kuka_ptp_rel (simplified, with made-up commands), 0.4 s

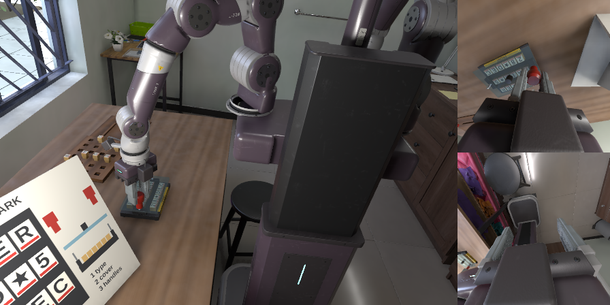R joints -5 -4 21 129 0 33 5, 306 -167 279, 0 0 -100, 0 -100 0, 94. L joints 123 7 80 70 0 23 114, -111 457 82, 0 0 -100, -84 55 0, 29. Torso joints 787. Base. Camera -739 223 661, 84 1 -54, 8 -99 10

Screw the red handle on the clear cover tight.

R: PTP_REL {A1 -0.03, A2 -0.27, A3 -0.28, A4 0.01, A5 -0.01, A6 0.54, A7 0.03}
L: PTP_REL {A1 0.09, A2 -0.49, A3 -0.15, A4 0.54, A5 0.29, A6 -0.27, A7 -48.35}
L: GRIP(22.7)
SET_torso({t1 -2.4})
